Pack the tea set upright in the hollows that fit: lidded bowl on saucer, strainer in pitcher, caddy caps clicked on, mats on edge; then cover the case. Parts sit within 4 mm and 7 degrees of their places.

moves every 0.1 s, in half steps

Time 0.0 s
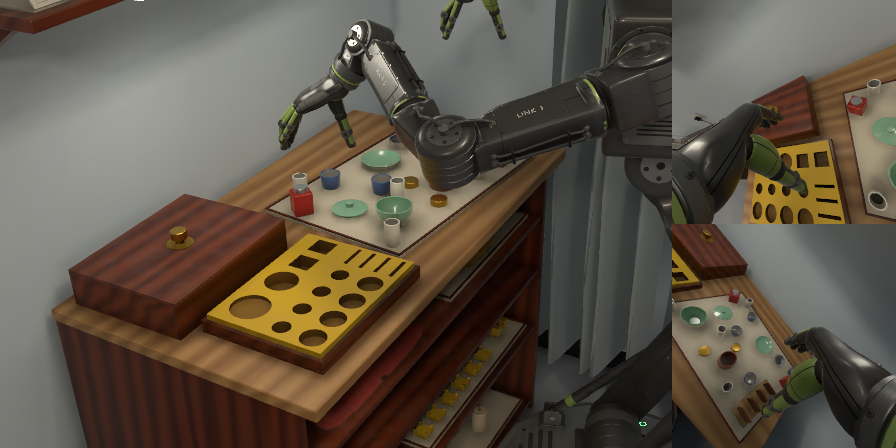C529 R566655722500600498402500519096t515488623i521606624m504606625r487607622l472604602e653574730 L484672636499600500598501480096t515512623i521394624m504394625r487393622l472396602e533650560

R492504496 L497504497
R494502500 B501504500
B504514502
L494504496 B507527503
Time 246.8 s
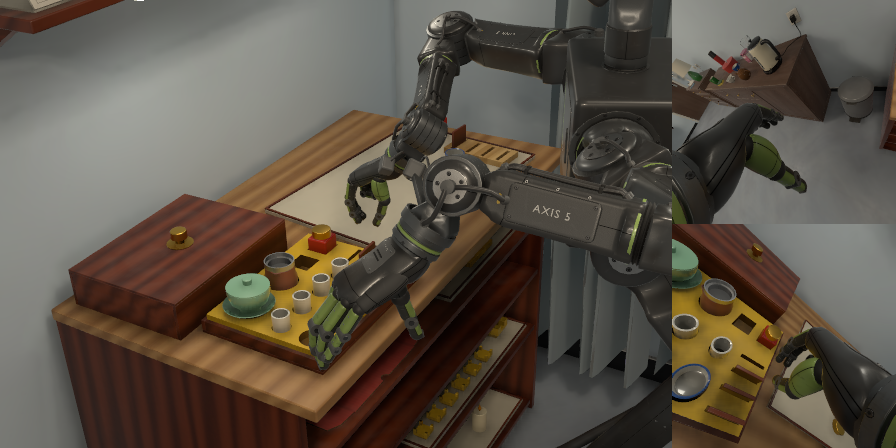C529 R506710631496600502415496552019t515530624i524564625m506564625r490540566l478539560e553645688 L503662468500600500597500523096t515512623i521394624m504394625r487393622l472396602e598625445

R527502603499502498500e589480572
R530504604499502498500
R531502601500502500500
R533502601500504500500
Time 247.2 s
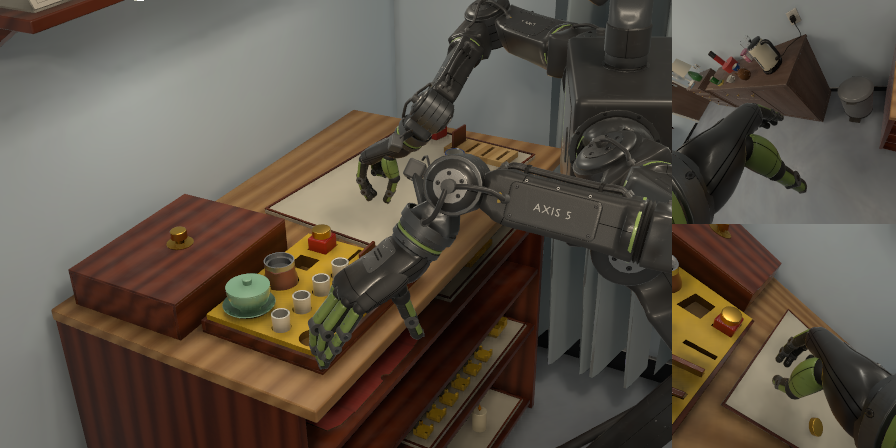C529 R512710654497600502415497553019t514530624i524564625m506565625r490540566l478539560e574643703 L504662468500600500597500523096t515512623i521394624m504394625r487393622l472396602e598625445

R533502601
R534504603500502500500
R537504601500502500500
R539502599500504500500
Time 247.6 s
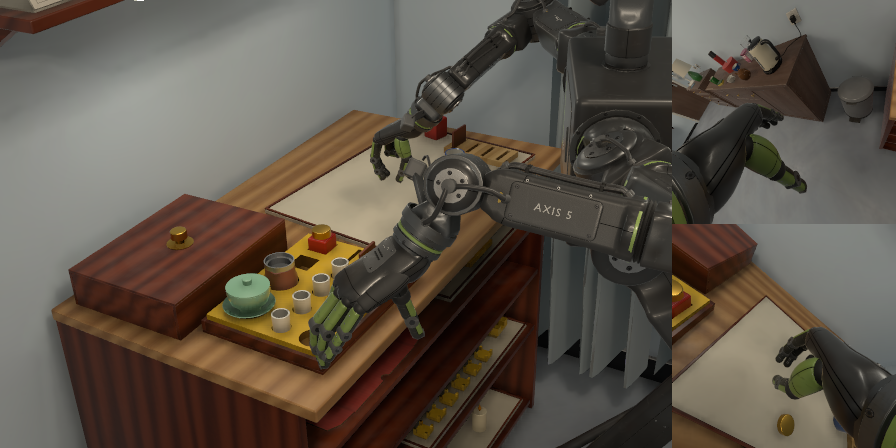C529 R520710676497600501416497555019t514530624i524564625m506565625r490540566l478539560e599643709 L504662468500600500597500523096t515512623i521394624m504394625r487393622l472396602e598625445

R541502598
R540504596499502498500
R542504596499502498500
R544502595500504500500e581504484
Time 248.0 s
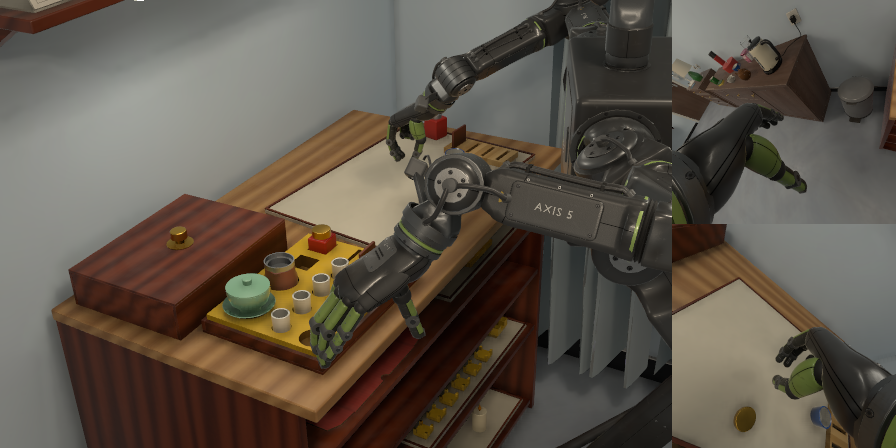C529 R528710697498600501417498556019t514530624i524564625m506565625r490540566l478539560e619643709 L504662468500600500597500523096t515512623i521394624m504394625r487393622l472396602e598625445

R546502594e574510482
R547502592500502500500
R549504593499502498500
R549504593499504498500
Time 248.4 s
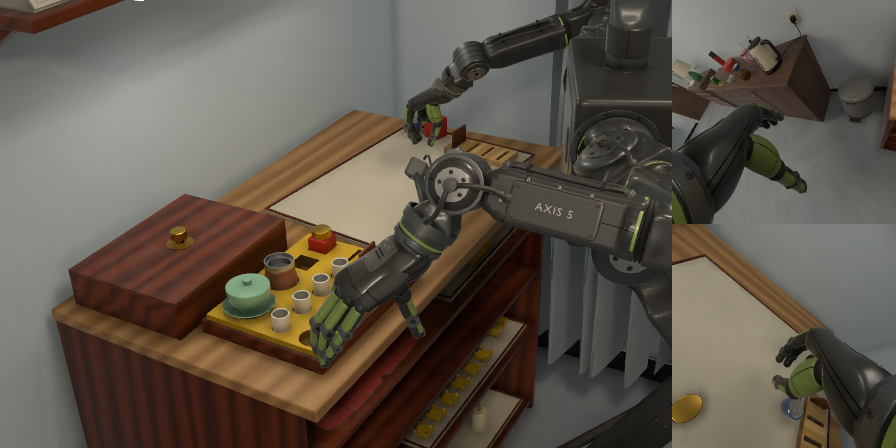C529 R539710718498600501419498558019t514530624i524564625m506565625r490540566l478539560e634644705 L504662468500600500597500523096t515512623i521394624m504394625r487393622l472396602e598625445

R548502589
R552502588500502500500e535506484
R553504586500502500500
R552504582500502500500
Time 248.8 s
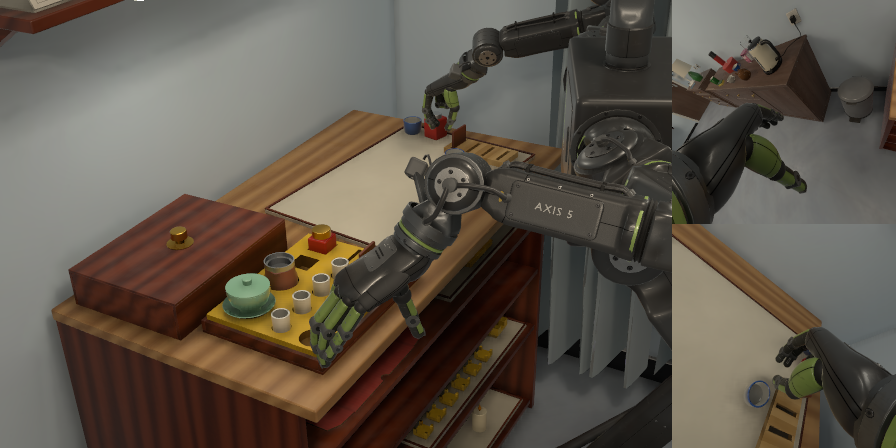C529 R550710738498600500420499560019t514530624i524564625m506565625r490540566l478539560e641645702 L504662468500600500597500523096t515512623i521394624m504394625r487393622l472396602e598625445

R546502571
R538502559502502499500
R530504547
R522506535
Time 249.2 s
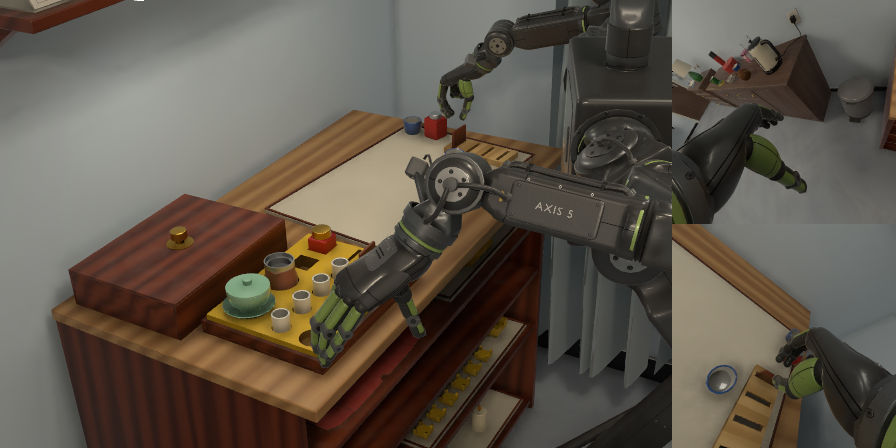C529 R558711751499600500421499561019t514530624i524564625m506565625r490540566l478539560e643644702 L504662468500600500597500523096t515512623i521394624m504394625r487393622l472396602e598625445

R510514518499500498500
R502520506
R500516500e498510501
Re502506499
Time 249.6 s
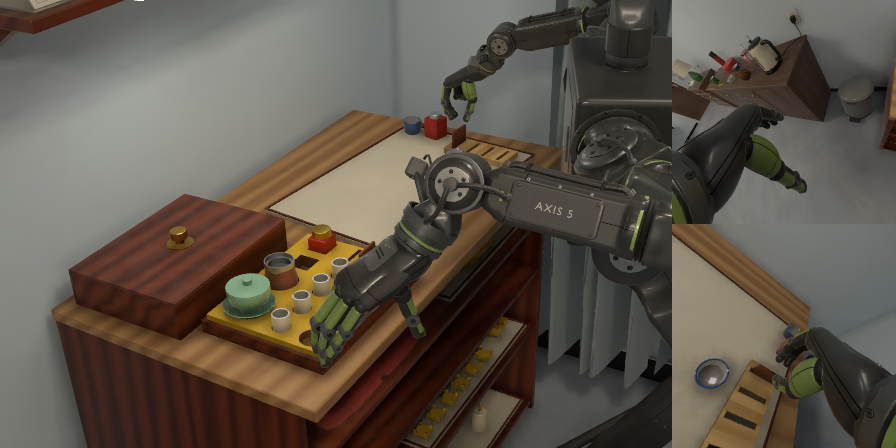C529 R561713755499600500421500561019t514530624i524564625m506565625r490540566l478539560e642645702 L504662468500600500597500523096t515512623i521394624m504394625r487393622l472396602e598625445

hold
hold
R497502499
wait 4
R497502499
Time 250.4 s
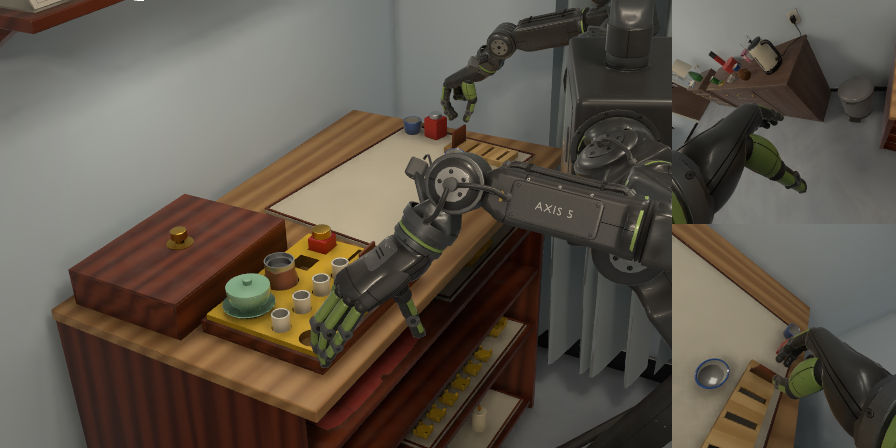C529 R561714754499600500421499561019t514530624i524564625m506565625r490540566l478539560e642645702 L504662468500600500597500523096t515512623i521394624m504394625r487393622l472396602e598625445

R495504497
hold
hold
hold
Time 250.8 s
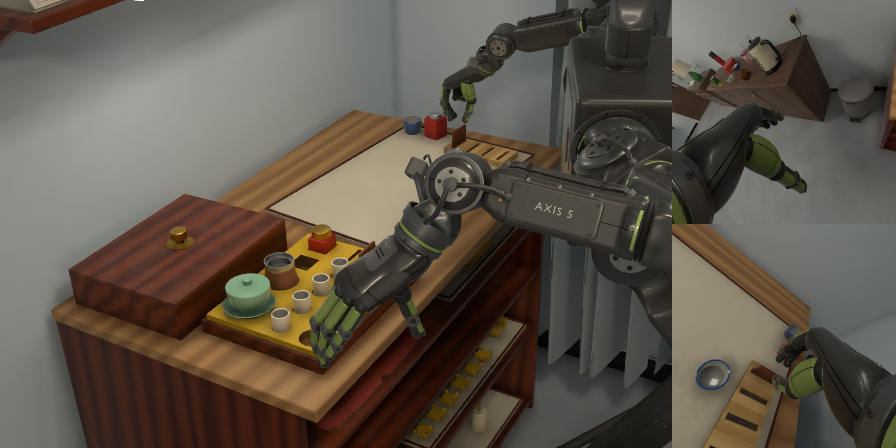C529 R560714754499600500421499561019t514530624i524564625m506565625r490540566l478539560e641645702 L504662468500600500597500523096t515512623i521394624m504394625r487393622l472396602e598625445

R497514499
R497526499
R498532501
R498532501t501505500i500496500m500496500
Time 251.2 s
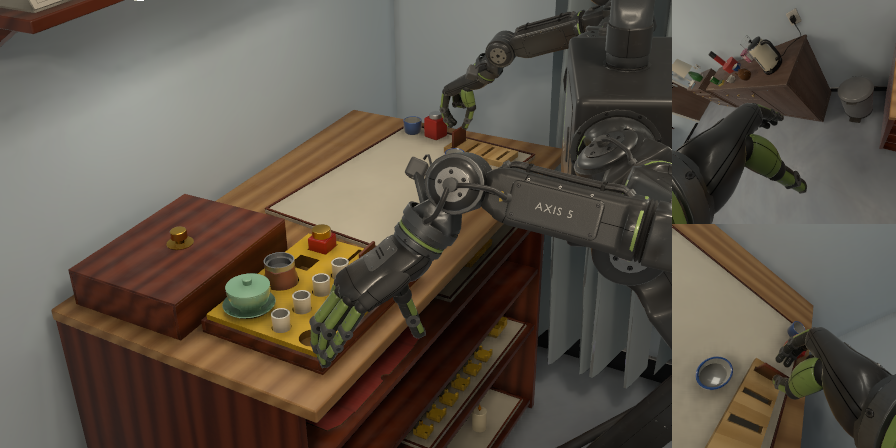C529 R560719754499600500421499561019t515530624i524563625m506564625r490540566l478539560e640644703 L504662468500600500597500523096t515512623i521394624m504394625r487393622l472396602e598625445

R497526499
R499520498t500505500i500496500m500496500
R500512500t500504500i500496500m500496500
Rt500504500i500496500m500496500
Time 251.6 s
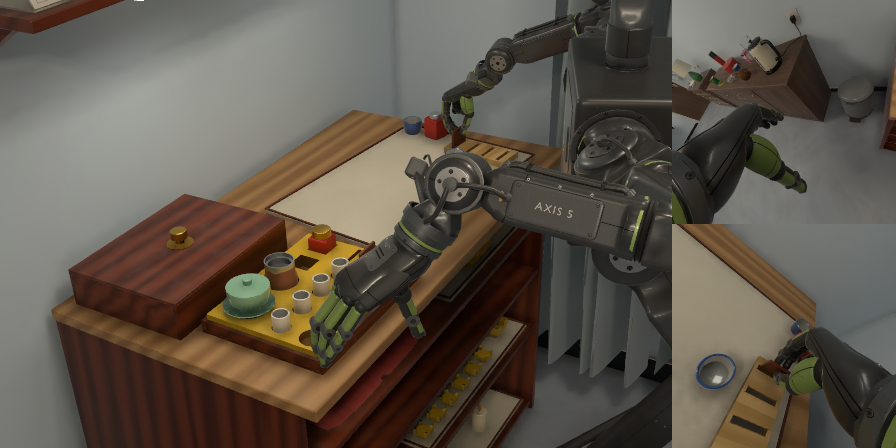C529 R560722754499600500421499561007t515536624i524558625m506559625r490540566l478539560e638644704 L504662468500600500597500523096t515512623i521394624m504394625r487393622l472396602e598625445

Rt500504500i500495500m500496500
Rt500504500i500495500m500496500
Rt500499500i499500500m500496500
Rt500504498i499498499m500499499
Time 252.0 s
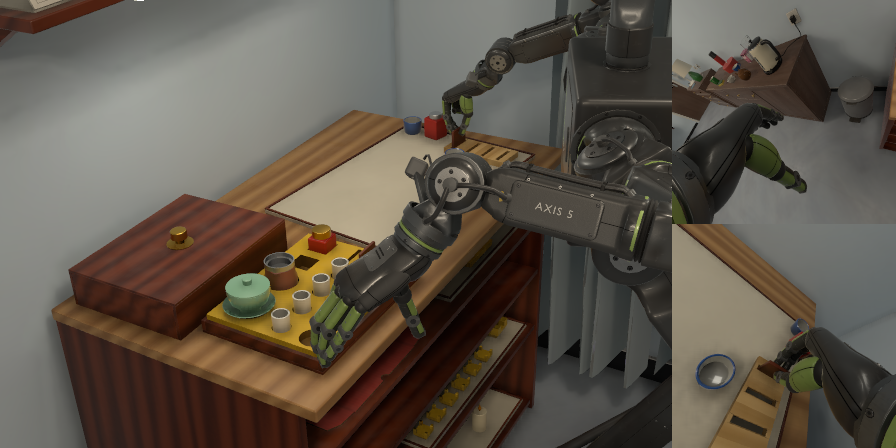C529 R560722754499600500421499561004t515536625i524556626m506555626r490540566l478539560e638644704 L504662468500600500597500523096t515512623i521394624m504394625r487393622l472396602e598625445

Rt501513496i498495498m500497498r500500498l501500498
Rt502520493i498491497m500494497r500500497
R500500500t502520492i498490496m499492496r500500497l501500497
R499482498m499491495r500500497
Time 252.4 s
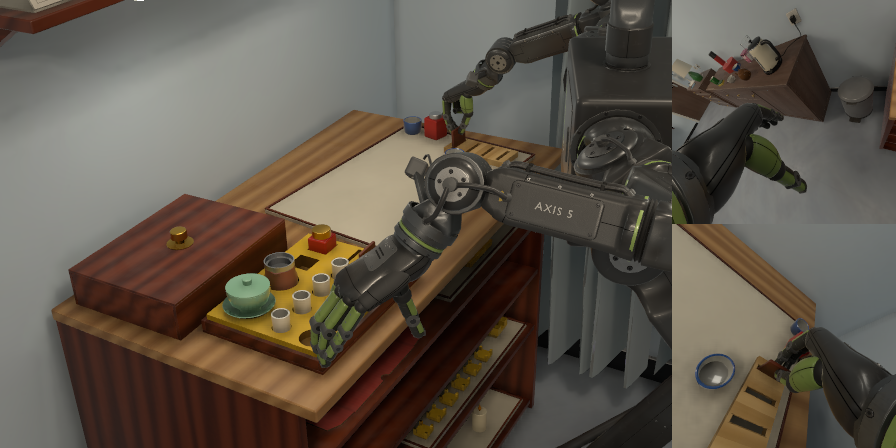C529 R560722754499600500421500561001t515540624i524555625m506556625r490540563l479539557e638644704 L504662468500600500597500523096t515512623i521394624m504394625r487393622l472396602e598625445

R499460498i498489495r500500497l500500498
R499440498i498489496r500500497l500500498e525504487
R497426497i498490496r500500497l500500498
R492432488
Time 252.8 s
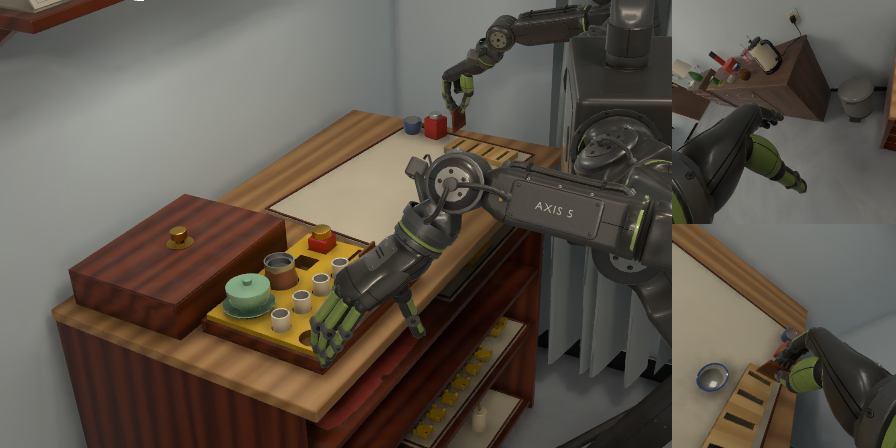C529 R560707754499600500421499561001t515539624i524555625m506555625r490540559l479540554e643645702 L504662468500600500597500523096t515512623i521394624m504394625r487393622l472396602e598625445

R482452477r500501497l500501498
R462476454
R444494432500498500500
R436502420r499501499l500501498e482504508
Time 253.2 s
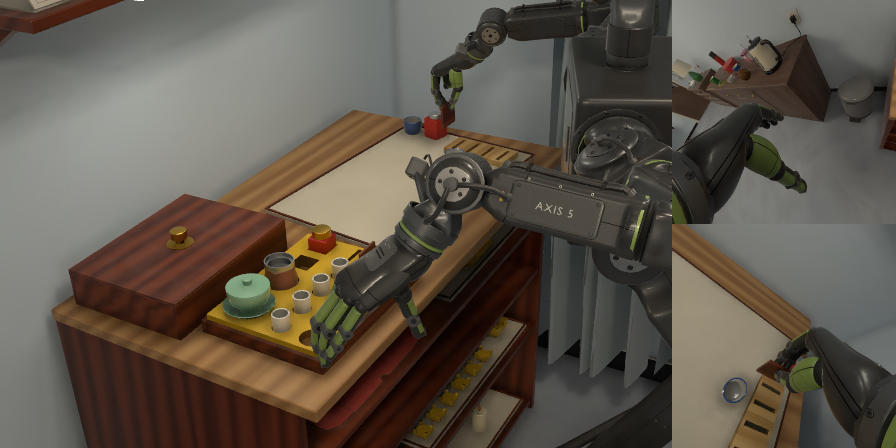C529 R551702742499600501420499560001t515539624i524555625m506555625r490541557l479541553e642643702 L504662468500600500597500523096t515512623i521394624m504394625r487393622l472396602e598625445

R436502414500498500500
R435502412
R437504411500498500500r500502499
R441504410
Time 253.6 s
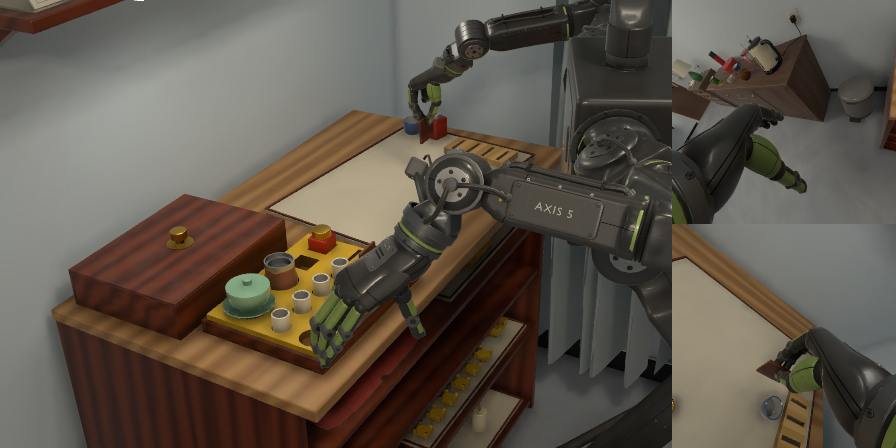C529 R538702722499600501419499559001t515539624i524554625m506555625r490543556l478541551e635643705 L504662468500600500597500523096t515512623i521394624m504394625r487393622l472396602e598625445

R442504407498496501500
R444502407
R446502406500498500500
R446502406500498500500
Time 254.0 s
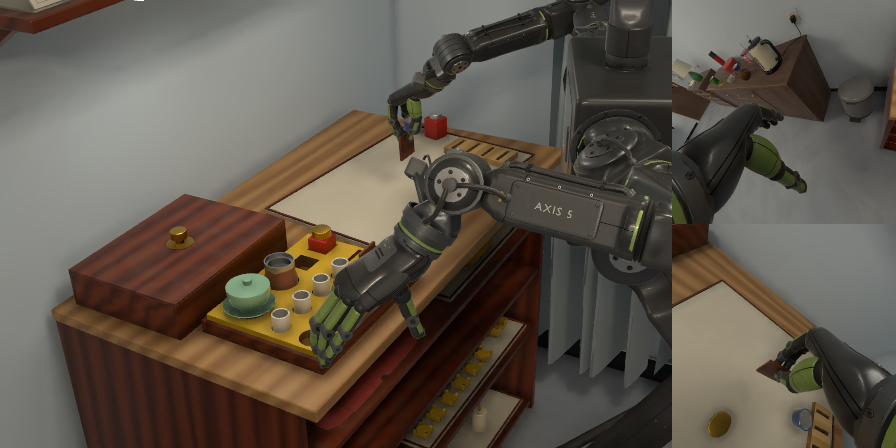C529 R527702704499600501418499558001t515539624i524554625m506555625r490543556l478541551e621642709 L504662468500600500597500523096t515512623i521394624m504394625r487393622l472396602e598625445

R448502406
R452504404499498498500
R453504402500496500500e403494500
R455502401e401492493
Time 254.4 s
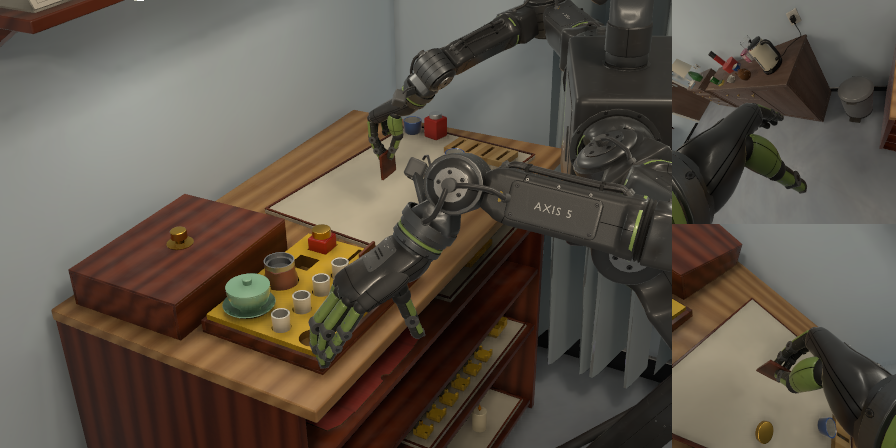C529 R515702680499600501417499556001t515539624i524554625m506555625r490543556l478541551e601642710 L504662468500600500597500523096t515512623i521394624m504394625r487393622l472396602e598625445

R457502400500498500500e396494486
R459504400e395494474
R461502401500498500500
R463502401500496500500
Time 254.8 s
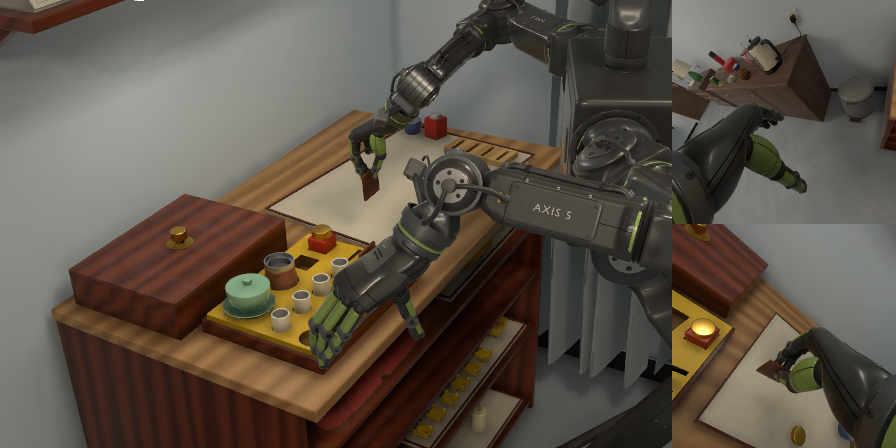C529 R506702658499600501416499555001t515539624i524554625m506555625r490543556l478541551e578641704 L504662468500600500597500523096t515512623i521394624m504394625r487393622l472396602e598625445

R466502397
R470502401500498500500e406498445
R471502404500498500500e412494438
R476502415500498500500e428496441
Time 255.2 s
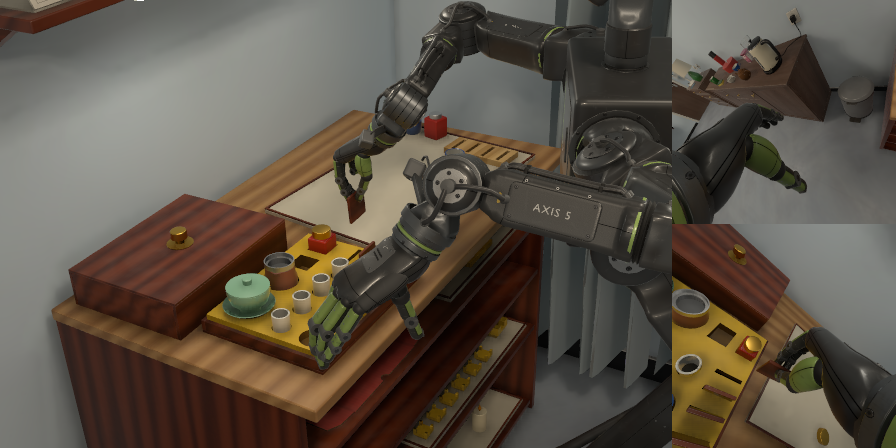C529 R500703638500600501415499553001t515539624i524554625m506555625r490543556l478541551e557642692 L504662468500600500597500523096t515512623i521394624m504394625r487393622l472396602e598625445

R483502428e443498447
R488502445498498501500
R491504461
R496514480
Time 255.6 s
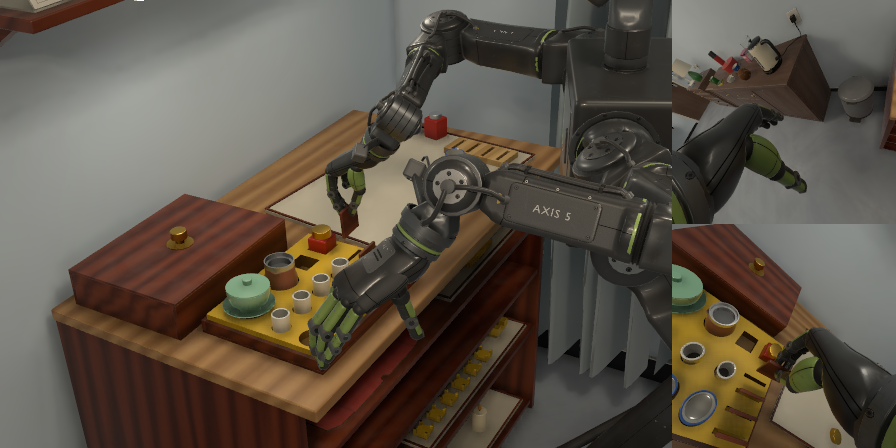C529 R496703625500600501415499552001t515539624i524554625m506555625r490543556l478541551e547643682 L504662468500600500597500523096t515512623i521394624m504394625r487393622l472396602e598626445

R500520494
R503516501
hold
hold
hold
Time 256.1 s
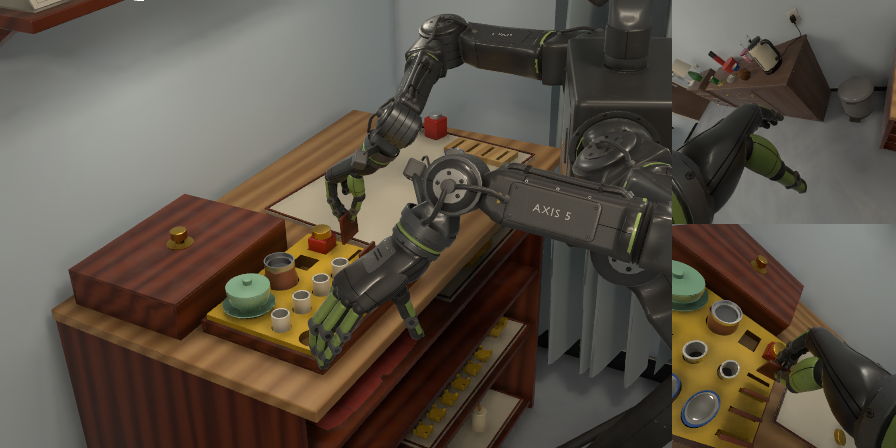C529 R496706624499600501415499552001t515539624i524554625m506555625r490543556l478541551e546645681 L504662468500600500597500523096t515512623i521394624m504394625r487393622l472396602e598626445

hold
hold
hold
R505500503
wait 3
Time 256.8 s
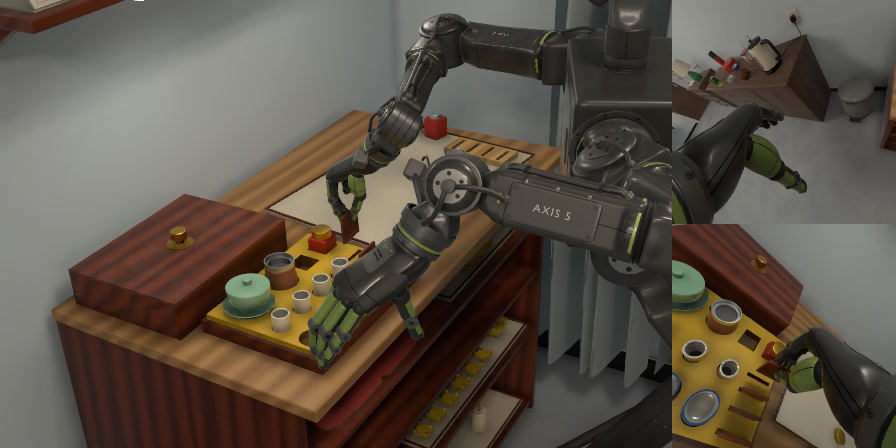C529 R496705624499600501415499552001t515539624i524554625m506555625r490543556l478541551e546645681 L504662468500600500597500523096t515512623i521394624m504394625r487393622l472396602e598626445

R502508499506500498500
R503516497512502498500
R504520492514502498500
R502522493514502498500
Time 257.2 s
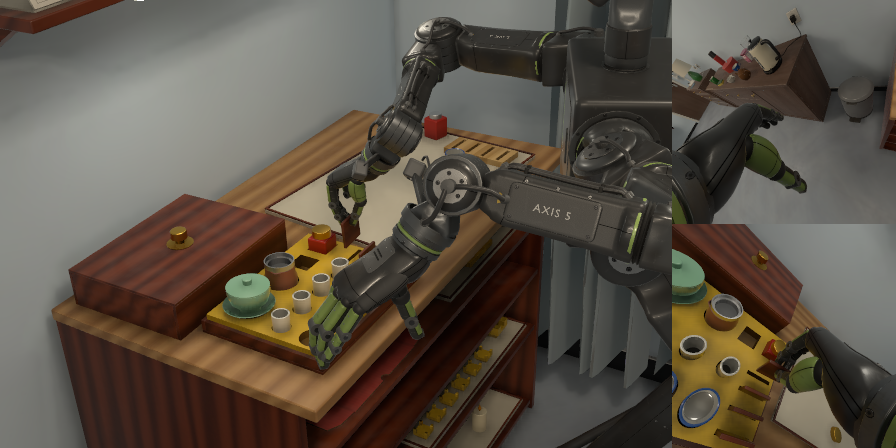C529 R497708624501600508415497553001t515539624i524554625m506555625r490543556l478541551e543646677 L504662468500600500597500523096t515512623i521394624m504394625r487393622l472396602e598626445

R503520495512502498500
R503518495510502497500
R504520499506502498500
R503522501e496500493
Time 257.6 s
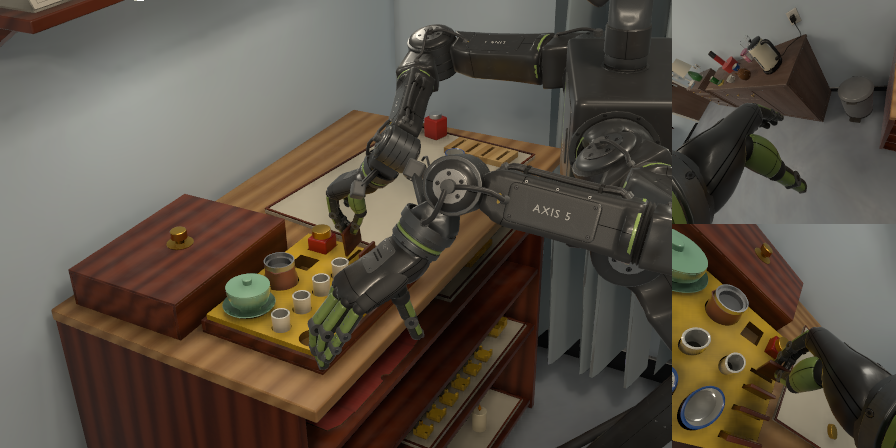C529 R497711623503599515416495554001t515539624i524554625m506555625r490543556l478541551e540648673 L504662468500600500597500523096t515512623i521394624m504394625r487393622l472396602e598626445

R503514501
hold
hold
hold
hold
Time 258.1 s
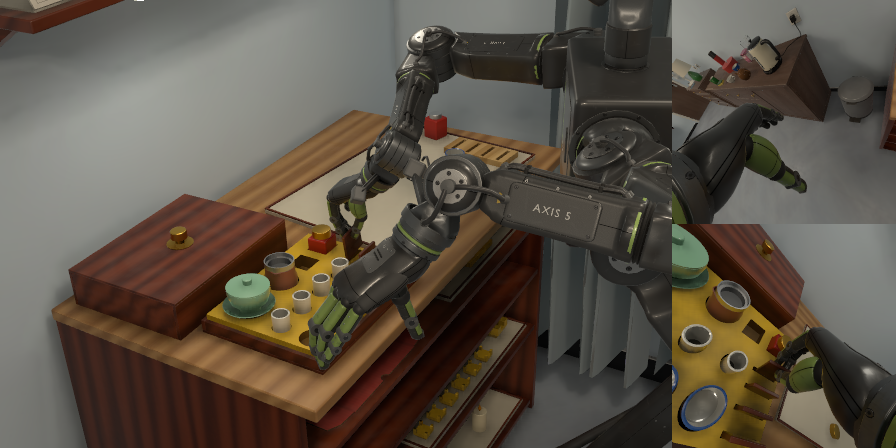C529 R497714623503599515416494554001t515539624i524554625m506555625r490543556l478541551e540648672 L504662468500600500597500523096t515512623i521394624m504394625r487393622l472396602e598625445

R501506502
R498512501498500501500
R497514497
R496510495498500501500
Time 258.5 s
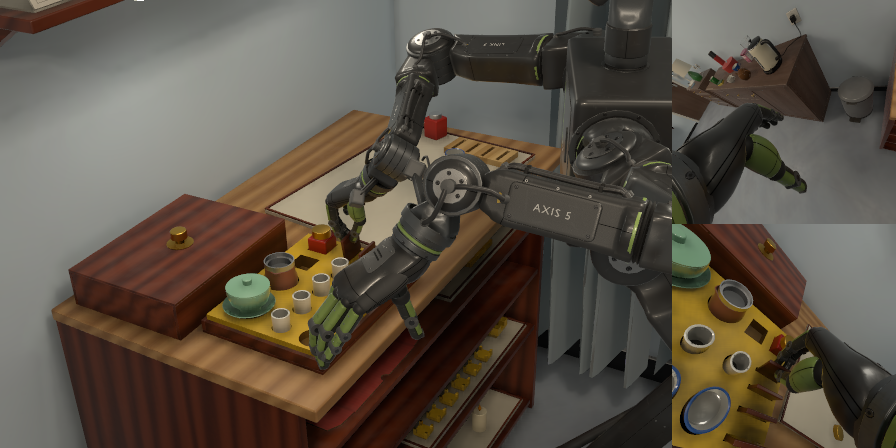C529 R496716622503599514416495554001t515539624i524554625m506555625r490543556l478541551e540649672 L504662468500600500597500523096t515512623i521394624m504394625r487393622l472396602e598625445

R499506498497500503500
R503504501495500504500
R504506505495500504500
R504506505495500504500
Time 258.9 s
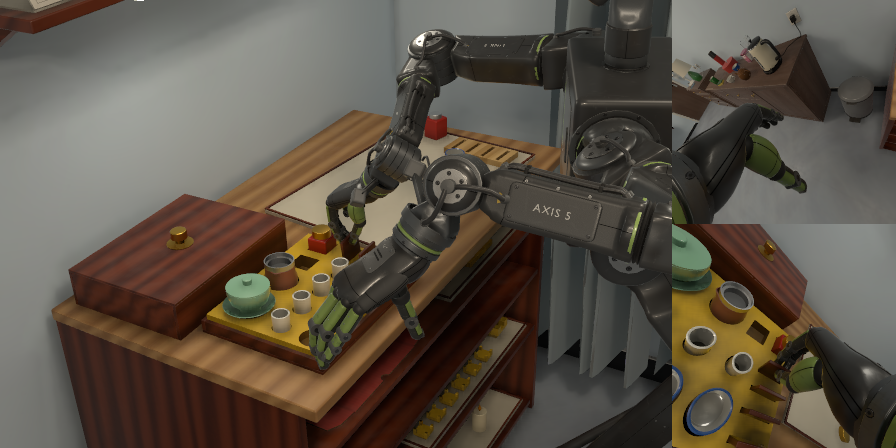C529 R496716622501599511416495554001t515539624i524554625m506555625r490543556l478541551e541650673 L504662468500600500597500523096t515512623i521394624m504394625r487393622l472396602e598625445

R504504505495500504500
R503504503495500504500
R503504503494500502500
R504504505494500502500
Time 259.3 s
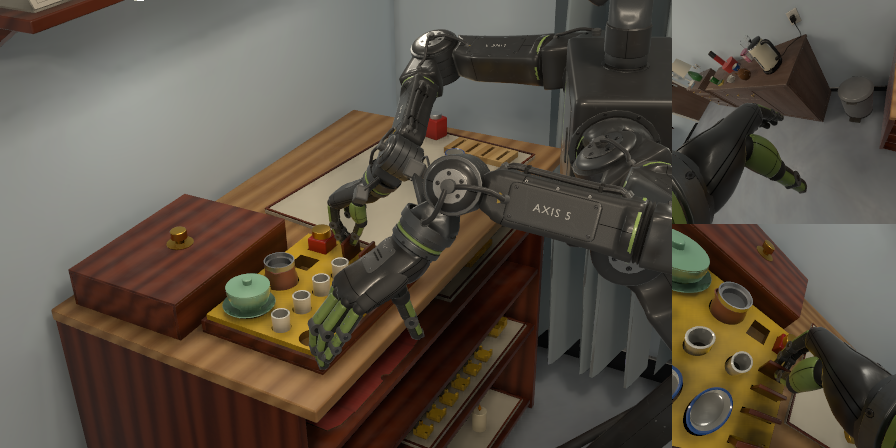C529 R496717622499600507416495554001t515539624i524554625m506555625r490543556l478541551e542651675 L504662468500600500597500523096t515512623i521394624m504394625r487393622l472396602e598625445

R504504505493500504500
R504506505
R504506505495500504500
hold
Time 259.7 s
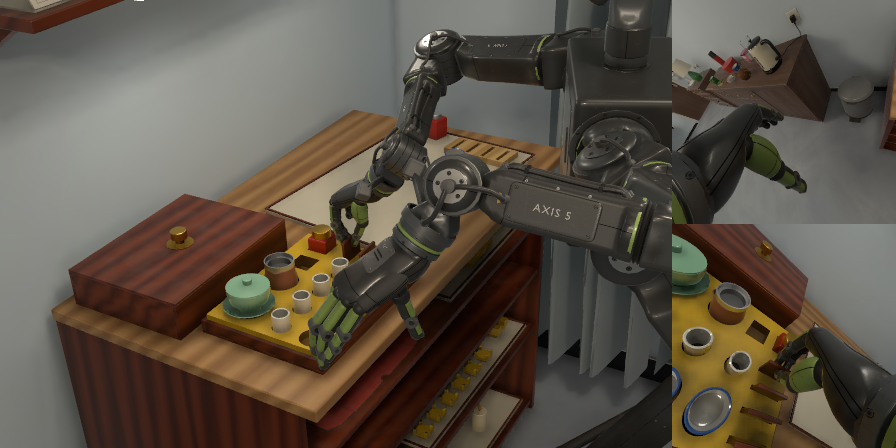C529 R497718623496600503416495555001t515539624i524554625m506555625r490543556l478541551e544652677 L504662468500600500597500523096t515512623i521394624m504394625r487393622l472396602e598625445

hold
R503502501498498501500
hold
hold
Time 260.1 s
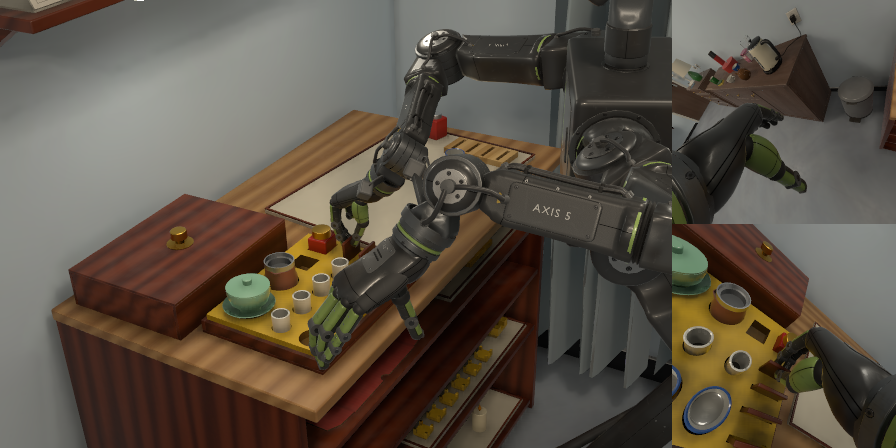C529 R497718623496600502416495554001t515539624i524554625m506555625r490543556l478541551e545652678 L504662468500600500597500523096t515512623i521394624m504394625r487393622l472396602e598625445

R503510503
R503518503499502503500
R504520505
R504518505498500501500
